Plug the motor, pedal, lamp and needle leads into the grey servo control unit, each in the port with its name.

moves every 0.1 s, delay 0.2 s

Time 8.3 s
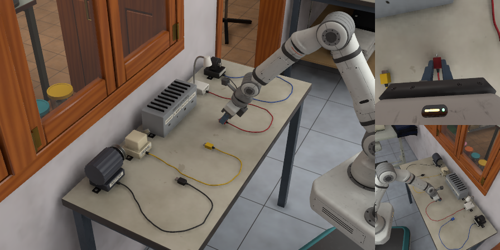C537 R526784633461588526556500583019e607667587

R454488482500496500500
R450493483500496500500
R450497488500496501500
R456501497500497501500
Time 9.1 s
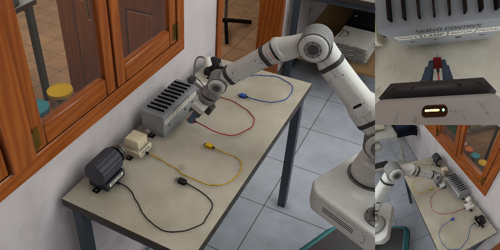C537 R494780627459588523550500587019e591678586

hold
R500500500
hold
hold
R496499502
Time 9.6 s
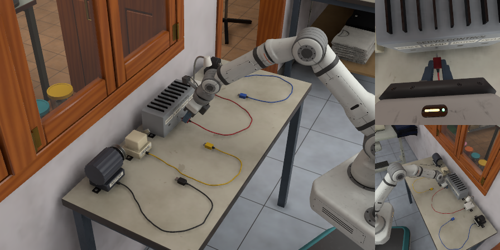C537 R491781629459588523549500587019e589680587

R492498505
R490500506
R491501506
R491501505
R490500505
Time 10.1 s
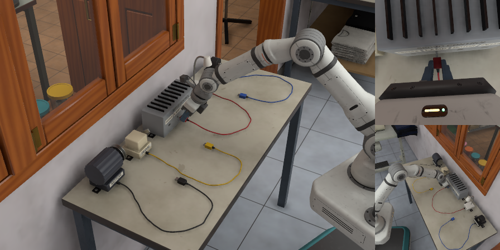C537 R488781630459588523550500587019e587682588

R493499504
hold
hold
R497500502
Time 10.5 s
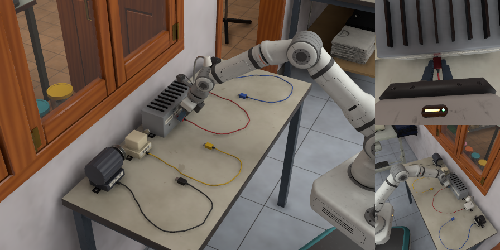C537 R486781631460589523549500587019e585684589

hold
R495500503
R492500505
R491500505
hold
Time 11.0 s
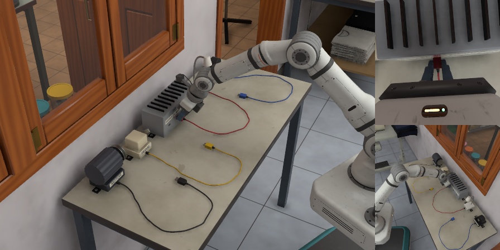C537 R486781632460589522549500587019e585684589

R491500505
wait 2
R496500502
R501500500
R502500499
hold
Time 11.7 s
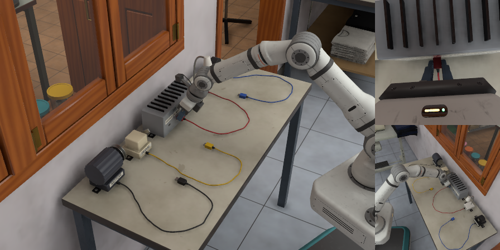C537 R486781632460589522549500587019e586684589

hold
R501500499500500499510
R501500499500500499508
hold
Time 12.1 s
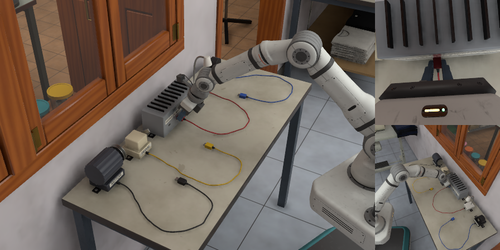C537 R486781632459588523549500587019e586683589

R501500500
R501498500500500500517
R503492499
R506484496
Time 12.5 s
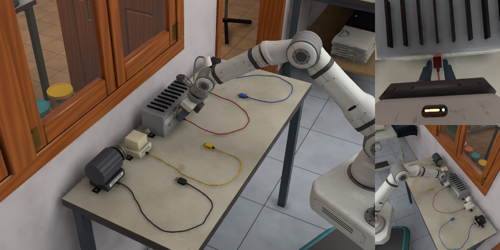C537 R486781631459588523549500587027e586683589

R511477491
R516476485500501500500
R523483475500502500500
R528493467500503500500
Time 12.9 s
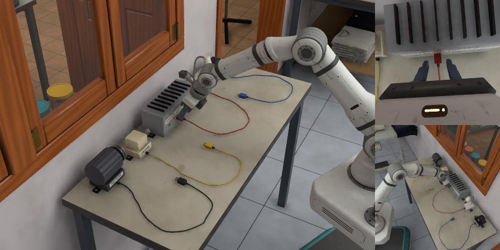C537 R490773628459588523550500587044e591677586

R532502460500503500500
R533507458500503499500
R532509459500503499500
R529510462500503500500
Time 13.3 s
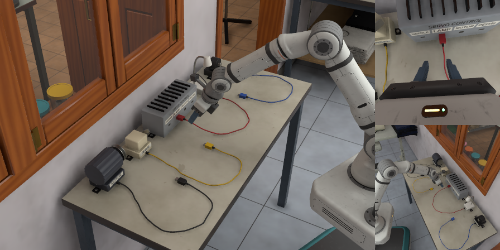C537 R502773614460588525553500585044e600669577

R526509467
R522507472499502500500
R517506478
R513505483500501499500
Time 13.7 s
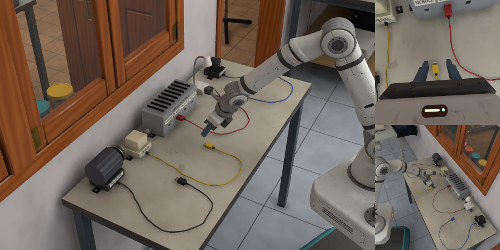C537 R513776600461588526556500583044e605664571

R508503490
hold
hold
hold
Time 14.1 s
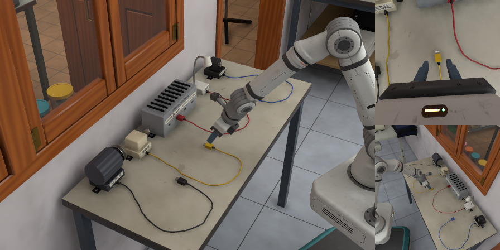C537 R516778595461588527557500582044e607663569

R498508502500499500500
R495516504500497500500
R493523506499496500500
R493523506499496500483
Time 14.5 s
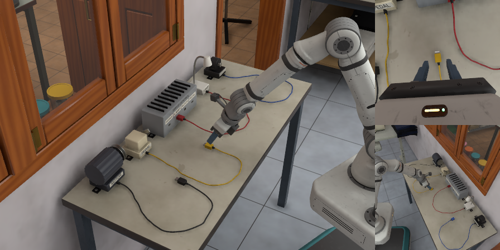C537 R515781596461588526555500583044e605664570

R495520505
R496515503
R498508501
R499502500
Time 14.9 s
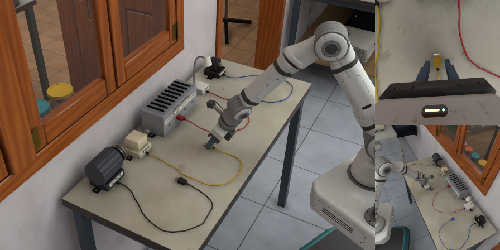C537 R513789598460589524552500585028e599668572

hold
R500499500500500500473
R500500500
hold
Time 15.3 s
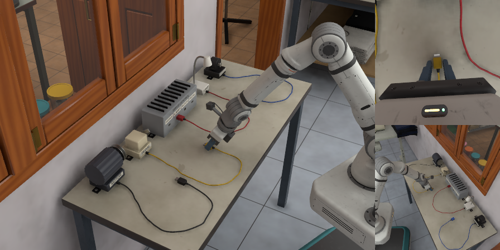C537 R513789598460589524552500585020e598669572

hold
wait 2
R500492501
R500483503
R500474507
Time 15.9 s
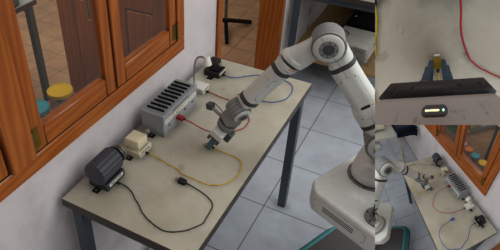C537 R513789598460589524552500585019e599669572

R500471512
R501471523
R502475534
R504482545501499500500
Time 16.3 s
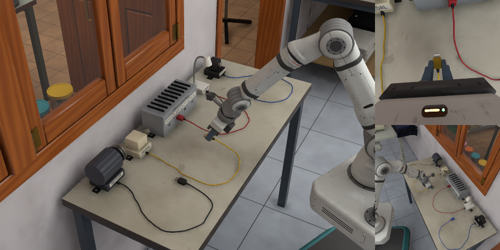C537 R513778603460589524552500585019e605665573

R505490551
R507495554500499500500
R506499554500499500500
R504501554
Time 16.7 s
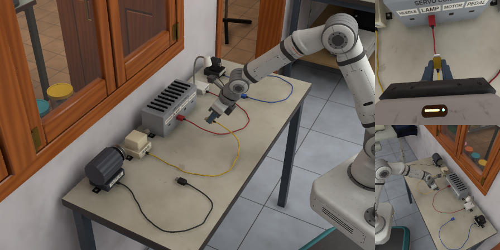C537 R515773622460589524551500586019e607665581

R501503553501499500500
R495507550
R490511543500499500500
R483514532
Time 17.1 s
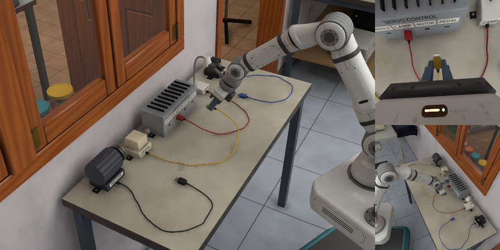C537 R515774643460589523550500587019e605669591

R481515521
R482513513
R486510508
R492505504
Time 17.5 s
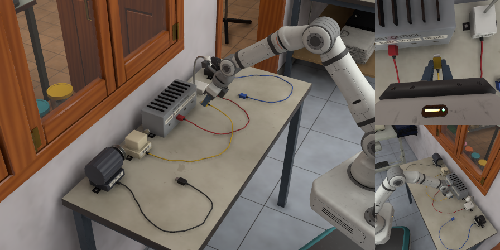C537 R508780653460589523549500587019e598677598

R496501501
hold
hold
hold
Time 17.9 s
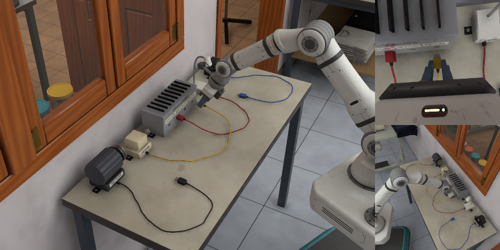C537 R506781655460589523549500587019e596679599

R496499502
R492498505
R489500507
R490501506
R490500506
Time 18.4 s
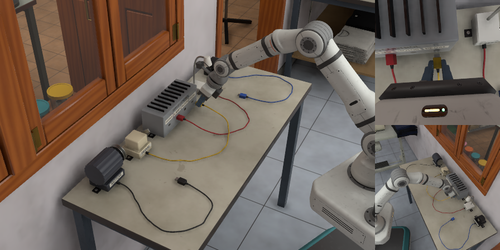C537 R503781656460589523549500587019e595681600

R491500505
R493500504
hold
hold
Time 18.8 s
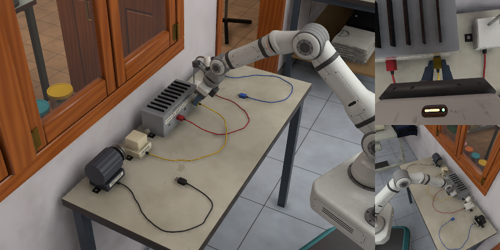C537 R501781658460589522549500587019e593683601

hold
R494500504
R491500505
R491500505
hold
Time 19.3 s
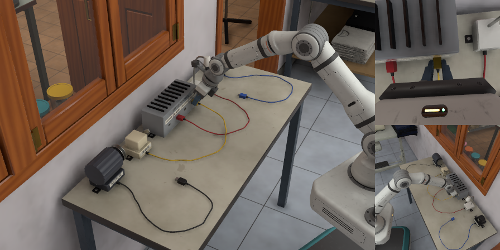C537 R500781658461589522549500587019e592684602

hold
R496501502
R501501500
R502501499
hold
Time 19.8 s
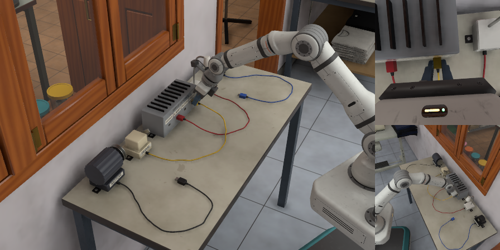C537 R500781658460589522549500587019e593683601

R502500499500500500500
hold
hold
R502500499500500499510
R502500499500500499508
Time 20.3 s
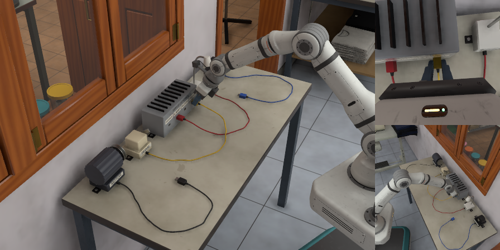C537 R500781658459588523549500587019e593683601

hold
hold
R502495499500500500515
R504487498
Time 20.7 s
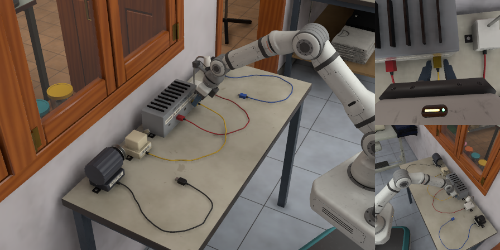C537 R501781658459588523549500587029e593683601

R510479498
R517474499
R527476504
R538483512
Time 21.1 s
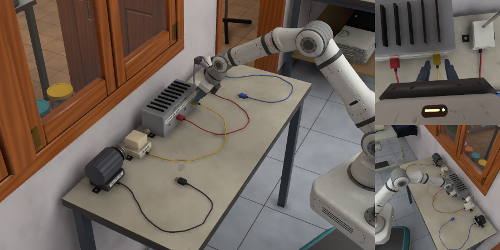C537 R504774657459588523549500587044e597678599

R547492519500499500500
R550498523500499501500
R551501523
R551504524500499500500
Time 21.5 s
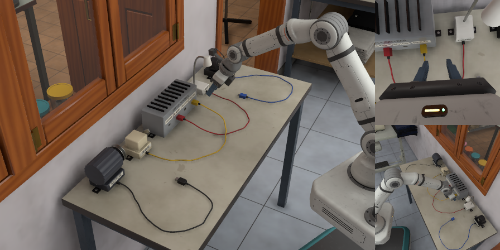C537 R521770664458588523548500588044e608671599

R550507524500499500500
R548510523
R543511520
R536512517500499500500
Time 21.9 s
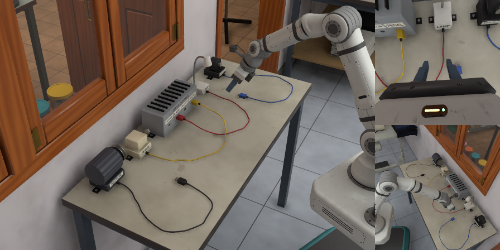C537 R541772673457588522547500588044e617668603

R529512513
R522510511
R515506507501500500500
hold
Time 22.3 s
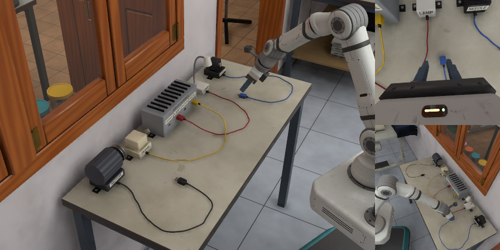C537 R554777679457587522547501589044e622668607

hold
hold
R500500500
R500501500
R498508503500499500500
